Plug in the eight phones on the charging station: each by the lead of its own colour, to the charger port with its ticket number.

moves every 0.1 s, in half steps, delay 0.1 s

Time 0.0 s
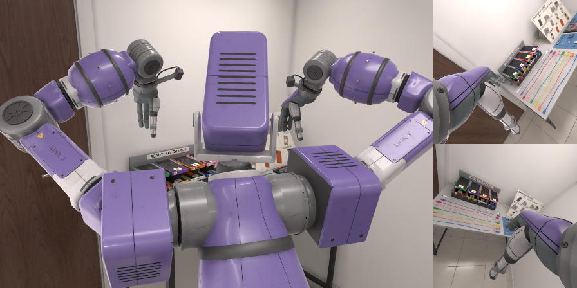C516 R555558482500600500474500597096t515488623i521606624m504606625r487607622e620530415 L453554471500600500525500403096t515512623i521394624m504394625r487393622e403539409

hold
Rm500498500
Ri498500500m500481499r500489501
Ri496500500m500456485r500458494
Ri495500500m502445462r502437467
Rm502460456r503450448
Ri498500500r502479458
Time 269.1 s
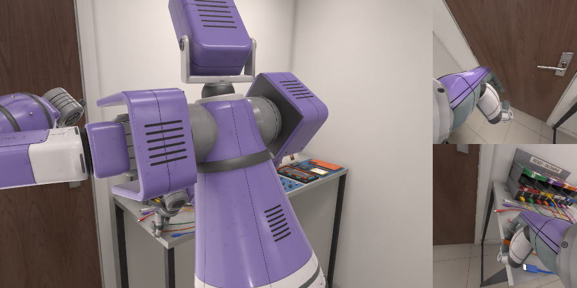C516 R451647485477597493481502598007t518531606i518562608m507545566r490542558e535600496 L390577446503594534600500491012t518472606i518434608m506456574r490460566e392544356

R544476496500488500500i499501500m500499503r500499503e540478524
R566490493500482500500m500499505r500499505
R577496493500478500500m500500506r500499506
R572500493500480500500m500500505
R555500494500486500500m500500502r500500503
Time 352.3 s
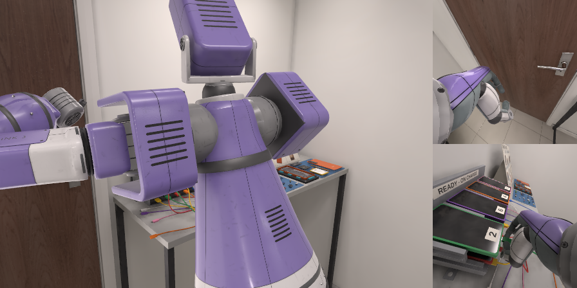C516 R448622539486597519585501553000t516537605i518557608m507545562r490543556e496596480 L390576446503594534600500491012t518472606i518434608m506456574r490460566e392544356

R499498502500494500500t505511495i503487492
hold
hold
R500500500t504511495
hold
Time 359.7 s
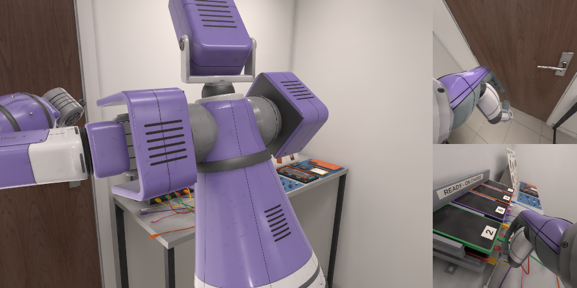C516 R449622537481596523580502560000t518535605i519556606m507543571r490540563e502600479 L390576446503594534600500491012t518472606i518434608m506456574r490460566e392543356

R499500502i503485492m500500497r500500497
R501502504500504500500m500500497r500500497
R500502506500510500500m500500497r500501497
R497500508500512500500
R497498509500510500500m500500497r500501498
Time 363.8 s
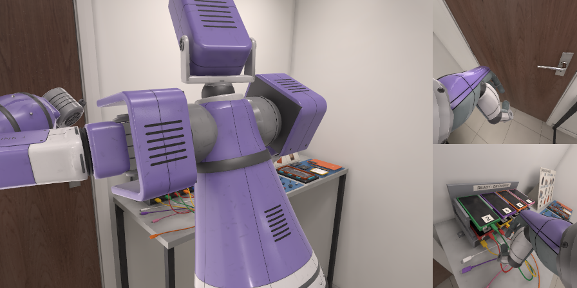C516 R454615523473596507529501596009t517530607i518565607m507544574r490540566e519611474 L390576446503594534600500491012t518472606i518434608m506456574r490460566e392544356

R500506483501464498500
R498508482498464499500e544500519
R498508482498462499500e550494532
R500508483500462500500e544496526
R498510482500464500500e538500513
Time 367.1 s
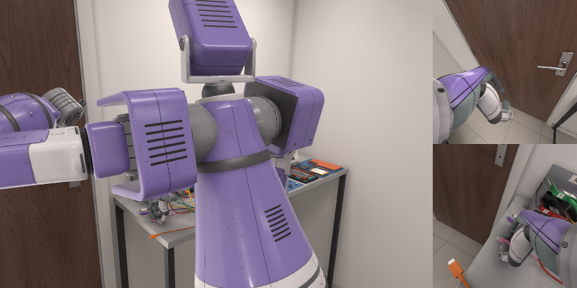C516 R447648505483597482430501572004t518534607i518561608m507544574r490540566e544612476 L390576446503594534600500491012t518472606i518434608m506456574r490460566e392544356

Ri501495500
Rt500499500i499500500
Rt500501499i500499499r500500499
Rt500504497i500496497m500500497r500500497
Rt500506497i501494497
Rm500500497r500500497
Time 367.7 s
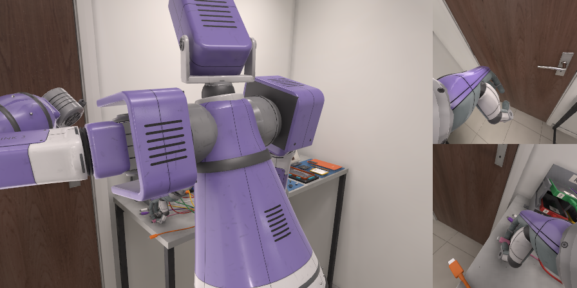C516 R446648505483597482430501572001t518535605i518558607m507544571r490540563e544612476 L390576446503594534600500491012t518472606i518434608m506456574r490460566e392544356

Rt500506497i501493497m500500497r500500497
Rm500500497
Rm500500497r500500497
Rt501507497m500500497r500501497
R498500499500502500500
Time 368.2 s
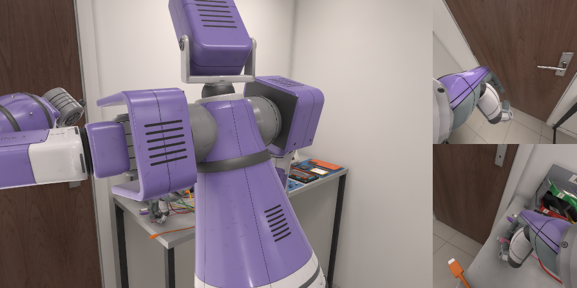C516 R446648505483597482430501572001t518535605i518558607m507544567r490540560e544612476 L390576446503594534600500491012t518472606i518434608m506456574r490460566e392543356

R487488495500504500500m500500497r500501498
R472478488500504500500
R455482482500508500500t500504498i501495498m500501498r500501498
R446496479500510500500t500502499i501497499
R459510484500506500500r500501500
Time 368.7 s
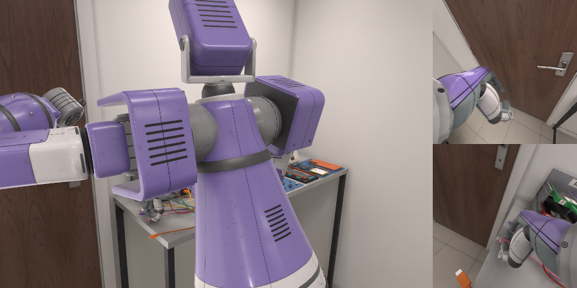C516 R438645502482597483435502576002t518535606i519558608m507545564r490542556e535613474 L390576446503594534600500491012t518472606i518434608m506456574r490460566e392543356

R477520488m500500501
R491514495t500503499i500496498r500500501
hold
hold
hold
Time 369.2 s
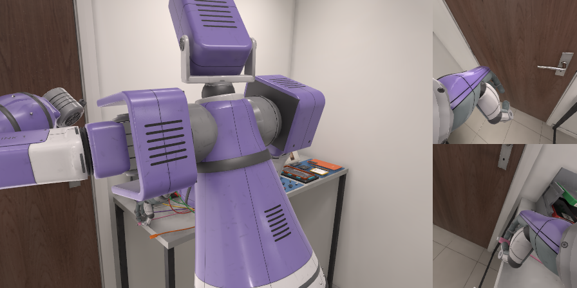C516 R435648500482597483435502576002t518534606i518558608m507545564r490542557e532614472 L390576446503594534600500491012t518472606i518434608m506456574r490460566e392543356

Rt500502499i500497499
Rt500501500i500499500
Rt500499500i500501500
R500502500t500498500
Rt500498500i500502500
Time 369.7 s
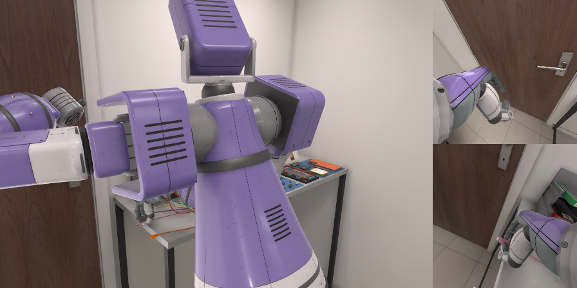C516 R435648500482597483435501576004t518533606i518559608m507545564r490542557e532614472 L390576446503594534600500491012t518472606i518434608m506456574r490460566e392543356

Rt500497500i500503499
hold
Rt500499500i499503500m500499505r500499504
Rm500499507r500498506
R502504501m500499507r500498506
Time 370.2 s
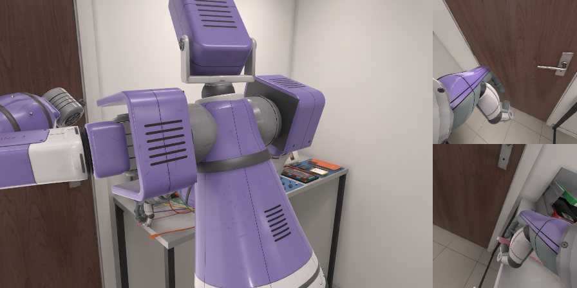C516 R435648500482597483435502576008t518531606i518563608m507544569r490541561e532614472 L390576446503594534600500491012t518472606i518434608m506456574r490460566e392543356

R503508503m500500505r500499505
R503508503
R502504501500502500500e502498505
hold
hold
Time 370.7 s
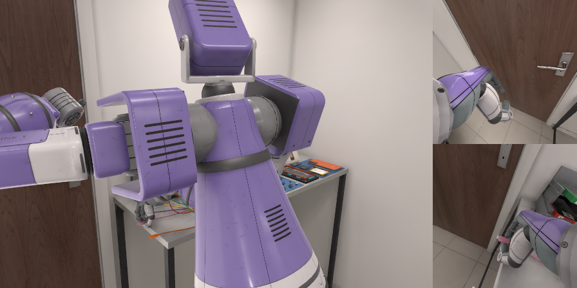C516 R435649500482597483436501577008t518531606i518563608m507544574r490540565e533613473 L390576446503594534600500491012t518472606i518434608m506456574r490460566e392543356

R500502500500496500500
R498504499500492500500
hold
hold
hold
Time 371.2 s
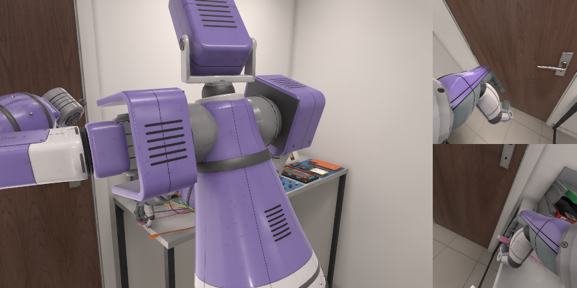C516 R435650500483597483433502575008t518531606i518563608m507544574r490540565e533613474 L390576446503594534600500491012t518472606i518434608m506456574r490460566e392543356

Rt499505500i500495500
Ri501495500
Ri501495500
Ri501495500
Rt499500499i500498499
Rt500504497i501495497m500500498r500501498
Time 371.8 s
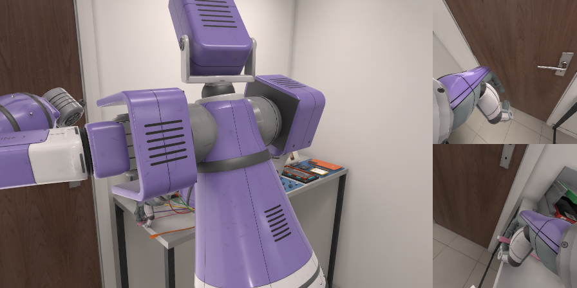C516 R435650500483597483434501575002t518533607i519558608m507544574r490540565e533613474 L390576446503594534600500491012t518472606i518434608m506456574r490460566e392543356

Rt500508495i501493494m500500497r500500497
Ri502492495m500500497r500500497
Rt501509496i502491496m500500497r500500497
Rt501506498i501494498m500500497r500500497
Rt500503500i499497499m500500497
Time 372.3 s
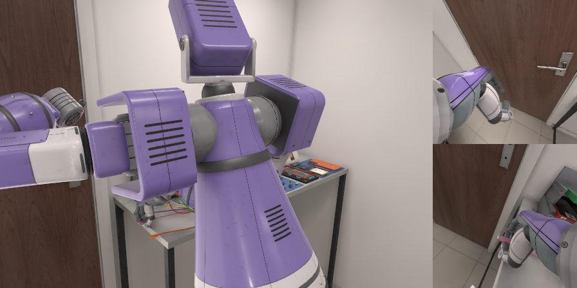C516 R435650500483597483433501575000t518535605i520557607m507544569r490540561e533613474 L390576446503594534600500491012t518472606i518434608m506456574r490460566e392543356

Rm500500497r500501497
Rm500500497
Ri501496498m500500497r500501497
R505490498
R513472494m500501498r500501498
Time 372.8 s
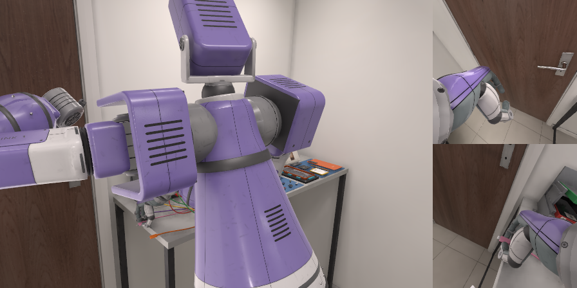C516 R435649500483597483433501575001t518534606i519557608m507544565r490542557e533613474 L390577446503594534600500491012t518472606i518434608m506456574r490460566e392543356

R534460482500502500500
R564458463500504500500
R586462460500510500500t501504498i501495498r500501500
R594462473500518500500t501505497i501494497
R589464495498526499500t501507497
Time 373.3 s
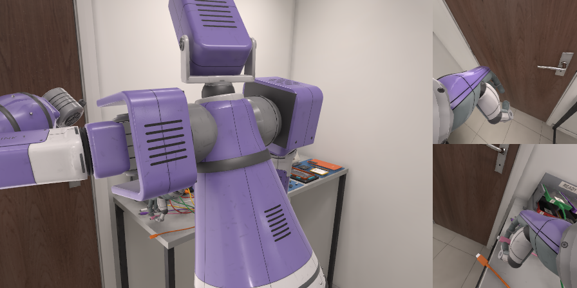C516 R453638493481597485440501580001t518534606i519557608m507545563r490543556e548615468 L390576446503594534600500491012t518472606i518434608m506456574r490460566e392543356

R576468518498532499500i501493496m500500499
R565472533499536497500t501508496i501492495
R560474540501538498500t501509496i501491495e521498495
R555474542501538498500i502491495
R555474544500538500500t501510496i502490495
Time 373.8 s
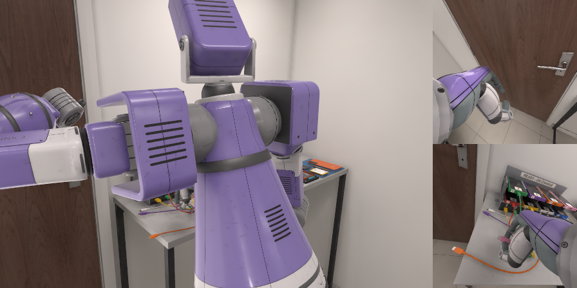C516 R471630501477597491469501595001t518535605i519556607m507545562r490543556e557614465 L390577446503594534600500491012t518472606i518434608m506456574r490460566e392544356

R553474542500536500500
R548478538501534498500
R540480531501528498500
R530486523500522500500t501508497i501492496
R519492513500512500500t501505498i501495497
